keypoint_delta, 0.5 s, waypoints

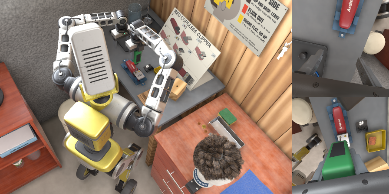R 12 1171 999, 0 100 0, 84 0 54, 42. L -76 1251 1151, 0 100 0, -83 0 -56, 76. Base. Camera 1383, 5 85 53, 100 -5 0

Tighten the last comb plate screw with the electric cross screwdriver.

R500507500508501505492501495 L500500501 B500500500
